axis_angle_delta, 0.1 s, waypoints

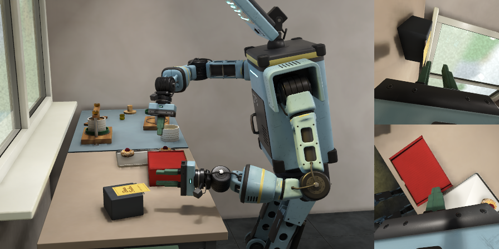R 492 -62 160, 12 41 -91, 96 -26 0, 0. L 486 339 113, 100 -8 1, -1 0 100, 28. Base. Camera 453 1843 703, -4 -97 -26, -100 4 0

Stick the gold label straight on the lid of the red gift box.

right position: 0.1 0.1 0.0
left position: 1.7 0.0 -3.1; rotation: 0.39 0.82 -0.42 0.2
base: 0.0 0.0 0.0
